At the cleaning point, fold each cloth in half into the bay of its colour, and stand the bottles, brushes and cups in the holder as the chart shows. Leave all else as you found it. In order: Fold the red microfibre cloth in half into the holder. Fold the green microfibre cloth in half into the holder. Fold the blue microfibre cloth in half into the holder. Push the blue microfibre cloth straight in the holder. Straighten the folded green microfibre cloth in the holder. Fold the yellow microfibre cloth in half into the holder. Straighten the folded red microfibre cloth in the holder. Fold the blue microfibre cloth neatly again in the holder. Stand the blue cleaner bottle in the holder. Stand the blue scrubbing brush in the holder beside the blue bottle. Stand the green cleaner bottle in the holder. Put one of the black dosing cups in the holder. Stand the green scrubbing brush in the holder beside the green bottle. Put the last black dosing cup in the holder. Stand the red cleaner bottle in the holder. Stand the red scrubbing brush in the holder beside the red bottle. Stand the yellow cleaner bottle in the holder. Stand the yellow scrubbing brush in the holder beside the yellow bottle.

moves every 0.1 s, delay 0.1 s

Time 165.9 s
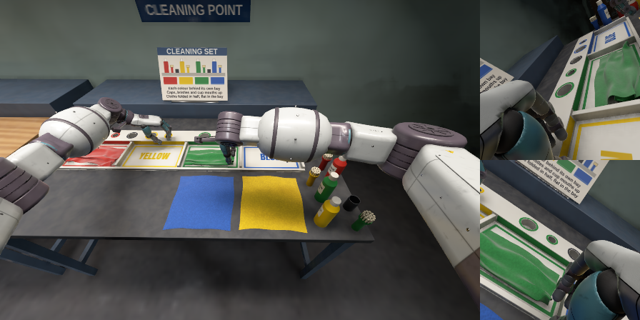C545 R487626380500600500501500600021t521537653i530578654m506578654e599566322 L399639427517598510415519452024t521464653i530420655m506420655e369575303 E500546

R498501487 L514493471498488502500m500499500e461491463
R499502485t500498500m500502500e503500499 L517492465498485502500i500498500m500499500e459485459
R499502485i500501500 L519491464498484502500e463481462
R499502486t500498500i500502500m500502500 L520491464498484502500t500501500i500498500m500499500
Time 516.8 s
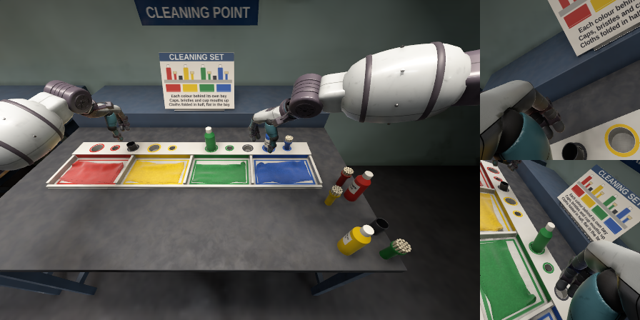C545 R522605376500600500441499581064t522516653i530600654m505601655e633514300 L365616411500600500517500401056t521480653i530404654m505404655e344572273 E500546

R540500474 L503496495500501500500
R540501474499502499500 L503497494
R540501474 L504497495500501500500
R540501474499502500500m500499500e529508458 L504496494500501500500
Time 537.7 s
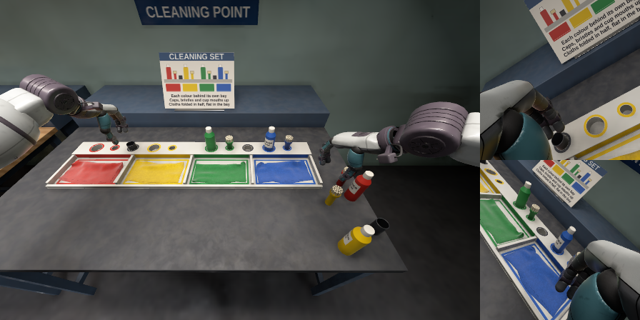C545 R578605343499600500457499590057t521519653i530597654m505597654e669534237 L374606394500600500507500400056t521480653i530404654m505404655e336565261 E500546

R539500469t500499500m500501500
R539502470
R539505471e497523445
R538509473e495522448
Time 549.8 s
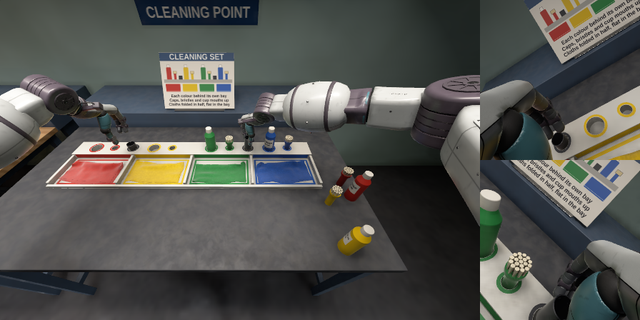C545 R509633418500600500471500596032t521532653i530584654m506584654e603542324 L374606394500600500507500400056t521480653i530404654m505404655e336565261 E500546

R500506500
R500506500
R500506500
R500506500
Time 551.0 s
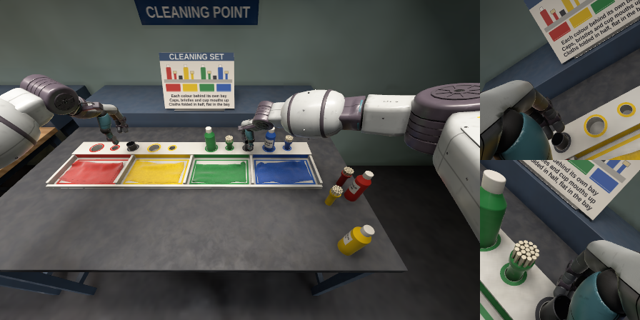C545 R509641418500600500471500596032t521532653i530584654m506584654e602546324 L374606394500600500507500400056t521480653i530404654m505404655e336565261 E500546

R500506500
R500506500
R499506500
R500500500
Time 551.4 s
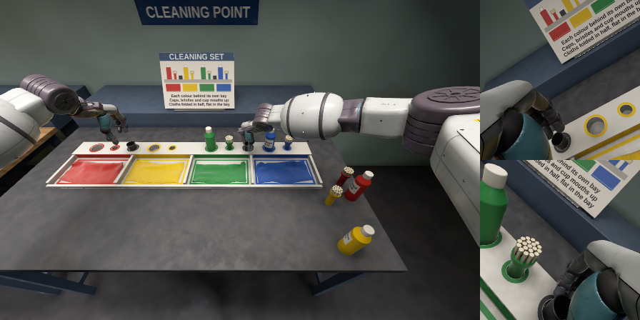C545 R509643418500600501471499596032t521532653i530584654m506584654e602547324 L374606394500600500507500400056t521480653i530404654m505404655e336565261 E500546

Rt502510498i500494499
hold
hold
hold
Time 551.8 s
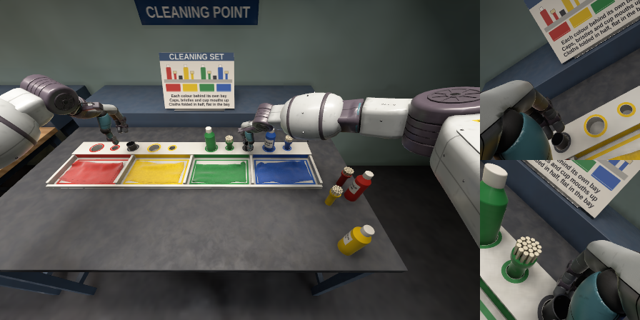C545 R509643418500600500471499596032t522532653i530584654m506584654e602547324 L374606394500600500507500400056t521480653i530404654m505404655e336565261 E500546

hold
Rt500509498i500495499
Rt500504500i500498500m500499500
Rt500499500i500501500m500501500
hold
Rt500499500i500501500m500501500
Rt500499500i500501500m500501500
Rt500498500i500502500m500503500
Rt500493500i500506500m500506500
Rt500491500i500509500m500510500
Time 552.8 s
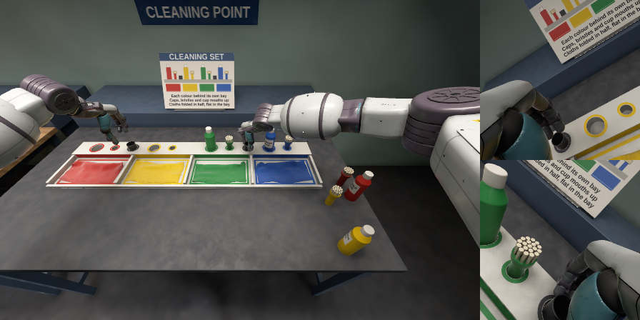C545 R509643418500600500471499596036t522530653i531586655m506585654e602547324 L374606394500600500507500400056t521480653i530404654m505404655e336565261 E500546

Rt500492500i499508500
hold
hold
Ri500501500
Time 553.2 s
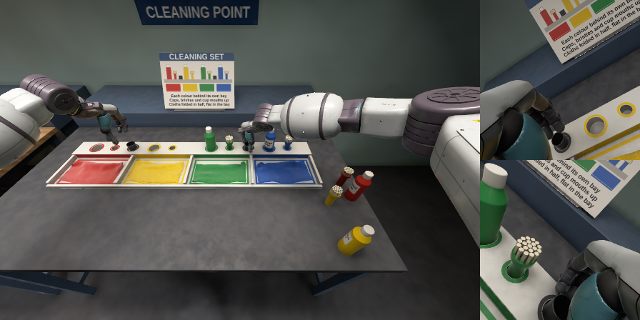C545 R509643418500600500471499596055t522520653i530595655m506596654e602547324 L374606394500600500507500400056t521480653i530404654m505404655e336565261 E500546

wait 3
R500490500 L504500499
R500478499 L508500498500501500500
R500464496e507479498 L516499496500502500500
R501458490499500500500e510474496 L522499494500503500500
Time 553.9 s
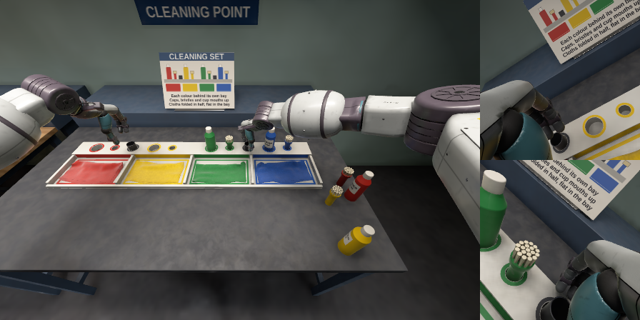C545 R509639418500600501471499596056t522520653i530596655m506596654e603545324 L376606393500600500507500400056t521480653i530404654m505404655e336565261 E500546

R502455483e515472493 L530499492500504500500
R504457477e519475490 L534498491500505500500
R509462472e523478487 L539497490500506500500
R515466470e527480483 L542496490500506500500
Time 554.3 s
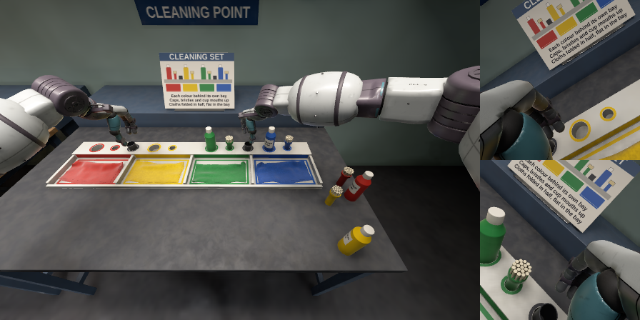C545 R510622412500600500471500596056t522520653i530596655m506596654e609535321 L387606391500600500502500400056t521480653i530404654m505404655e337566262 E500546

R523473468e533484478 L545497489499506500500
R529477468e535487475 L547497489499506500500
R535481469e537490472 L548497489499507500500
R537482469e539490468 L549496490500507500500
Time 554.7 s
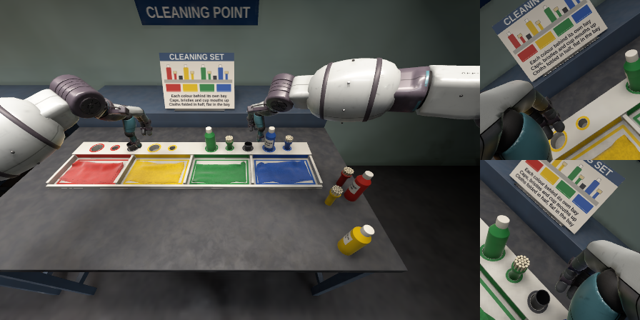C545 R518610400500600500471499596056t522520653i530596655m506596654e621529313 L404604386500600500494500400056t521480653i530404654m505404655e339568266 E500546

R538484469e538492466 L549497489500507499500
R538483469e537493464 L549497489500506499500
R539484469e536494462 L548497489500506500500
R540487470e534497461 L549499489499507500500t500501500
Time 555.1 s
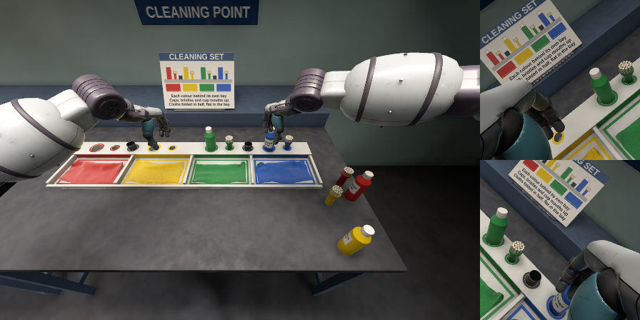C545 R532603387499600501471499596056t522520653i530596655m506596654e636525299 L424603382500600501484501401056t521480653i530404654m505404655e343572272 E500546

R542489473499501499500e532498460 L550497491499507500500
R543492475499502499500e529501460 L551498491500507500500i500499500
R544496475499503500500e528503458 L551499491500507500500
R545497477499503500500 L551500491500507500500t500501500m500499500
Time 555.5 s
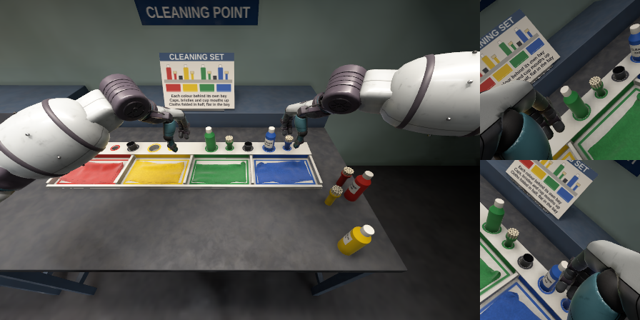C545 R549598376500600500472500596056t522520653i530596655m506596654e649525283 L444602378500600500475500403056t521480653i530404654m505404655e351576282 E500546

R545499477499503500500 L551500492499507500500
R545497478500503500500 L551499493500507500500
R545497478500503500500 L551499493500508500500
R544497477499503499500 L551499492500508500500t500501500i500499500
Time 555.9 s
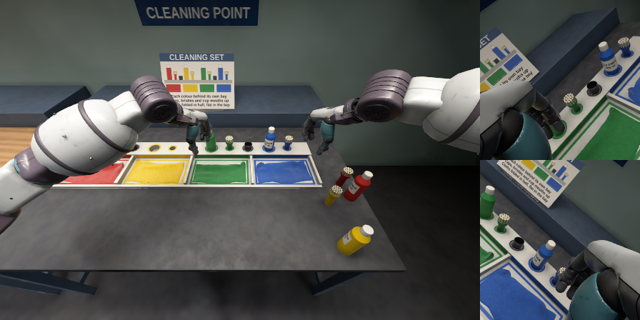C545 R566598367499600500476500597056t522520653i530596655m506596654e660529265 L464603375500600500466500406058t521481653i530403654m505403655e361581292 E500546

R544497477499504499500 L551498492500507499500e530507528
R544498477499503500500e515509452 L551499492500507499500m500499500e531506527
R545499478499503500500 L551500492500507500500e533506526
R545496479500503500500 L552498492500507500500t500501500i500499500e536504524
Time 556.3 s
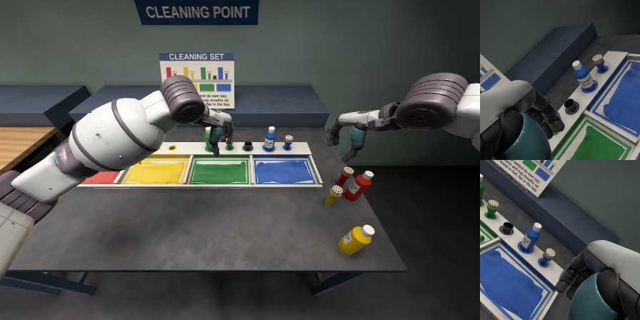C545 R584596357500600500480500598056t522520653i530596655m506596654e667532245 L484602371500600500456500410059t521482653i530402654m505403655e373583302 E500546

R545498477500503500500 L551499491500507500500e536505523
R544498477500503500500 L551500492500507500500e537505522
R544498477499503500500 L551499492500507500500e538504521
R544497478499503500500 L551499492500507500500t500501500i500499500m500499499e539502520
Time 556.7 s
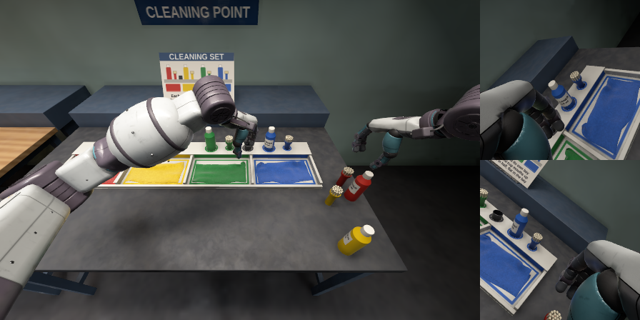C545 R602595348500600500484500599056t522520653i530596655m506596654e670538225 L505601367500600500448500415060t521482653i530402654m505402655e388585312 E500546

R544498478499503500500 L550500492500507499500e539502518
R543498478500504499500 L551501492500507499500m500499500
R542498479500504499500 L551499493501508499500
R541499479500505500500 L551500492501508500500t500501500m501499500
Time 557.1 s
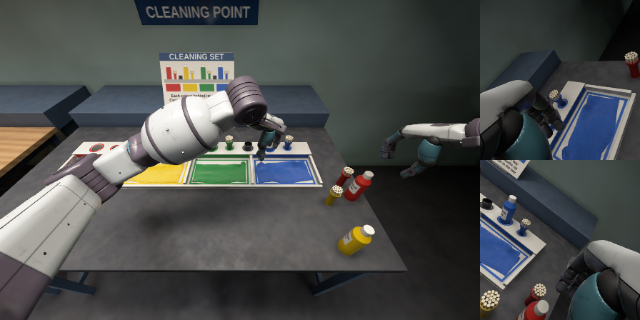C545 R619594339500600500489500599056t522520653i530596655m506596654e670544208 L525601364500600499440500420062t521483653i530401654m505401654e404586319 E500546

R539500481499505500500 L551502492500507500500
R537500482499505500500e495511472 L551503492500507500500i500499500e542499511
R537499483500505500500e494512474 L551503493500507499500e541497510
R537500482500505500500e494510473 L551503493500507499500t500501500m500499500
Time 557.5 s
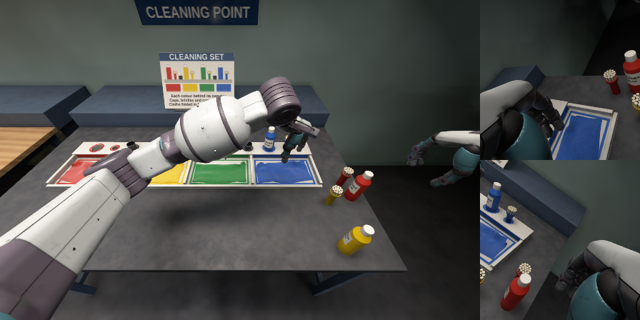C545 R635593331500600500495500600056t522520653i530596655m506596654e668548195 L546602361499600500432499427063t521484653i530401654m506400654e422586325 E500546

R536500481500505499500e493509476 L551503492500507499500
R536500482500505499500 L551503491501508500500i499499500e542498504
R536498483500506500500e494506480 L551500493501507499500e542496504
R536504481499506500500e494503480 L550507491500507500500i500499500
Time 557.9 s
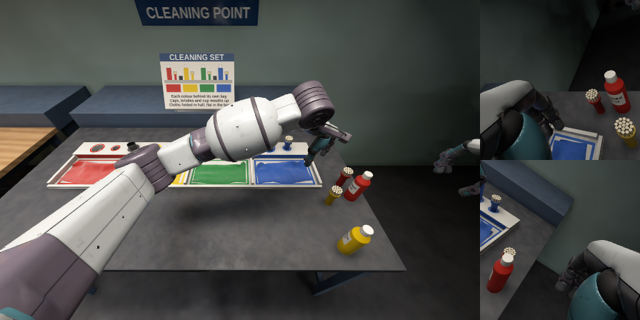C545 R650594324500600501502499600056t522520653i530596655m506596654e665553185 L567603359500600500424500435064t521484653i530400654m506399654e439585328 E500546

R537499483500505500500e494502481 L551501494501507499500
R536500482500505500500e494506483 L551502492501508499500t500501500i500499500m500499500e540485503
R536501482500505500500e494507485 L551504491500508499500e534469508
R536499482500505499500e494506486 L551502492500507499500e532451512
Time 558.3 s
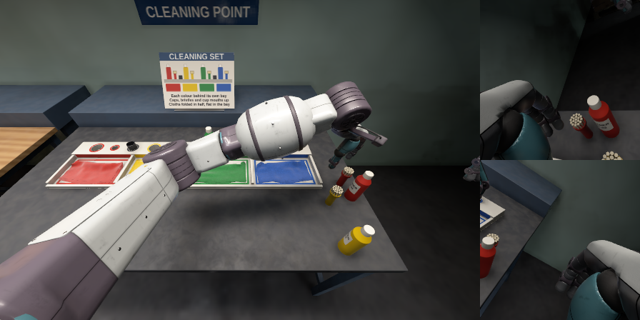C545 R665593316499600500510500600056t522520653i530596655m506596654e663554177 L587604354499600499418499443065t521485653i530399654m506399654e457582328 E500546

R536500482500505499500e495504487 L550503493500507499500e533446510
R535500483500506500500e495504489 L548504493500507499500t500501500i500499500m500499500e535448505
R529500486500505500500e496503492 L540502494500506499500e531458501
R522500490 L530502496500504499500e524470499
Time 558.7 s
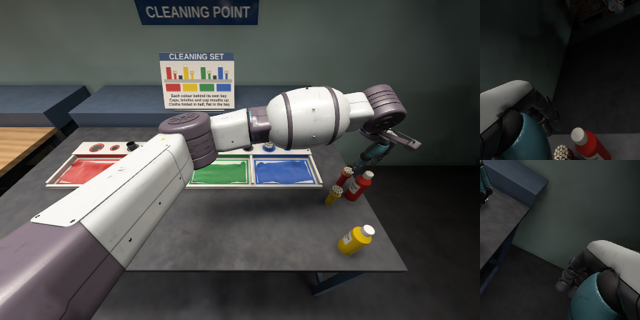C545 R677593310500600500516500599056t522520653i530596655m506596654e660556171 L605605352499600500413499450066t521485653i530399654m506398654e471561332 E500546

R511501494 L515502498e512487499
Le503495500
R499499500 L499499501
hold
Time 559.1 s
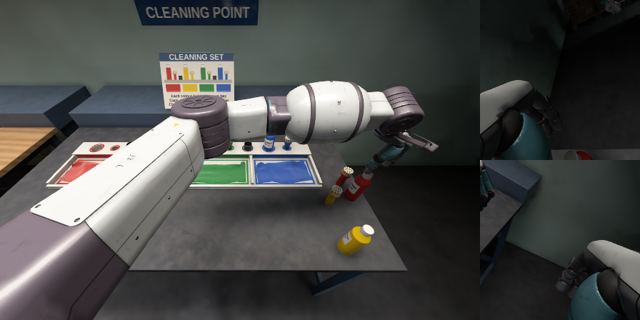C545 R685594306499600500519500598056t522520653i530596655m506596654e659557170 L616606350499600500411499455068t521486653i530398654m506398654e478553332 E500546

R500500500500501500500
hold
hold
hold
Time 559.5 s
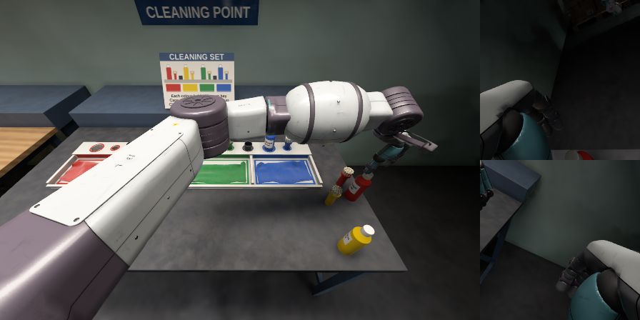C545 R685594306500600500520500598056t522520653i530596655m506596654e659557170 L616606350500600500411500454068t521486653i530398654m506398654e478553332 E500546

hold
hold
R500499500
hold
hold
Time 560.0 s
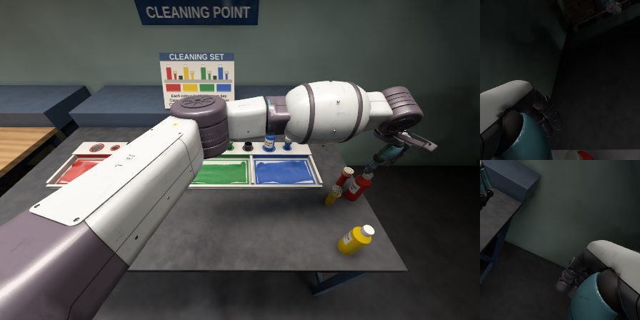C545 R685593306500600500520500598056t522520653i530596655m506596654e659557170 L616606350500600500411500454068t521486653i530398654m506398654e478553332 E500546

hold
L500501500
L500504500
L500506500
L500507500
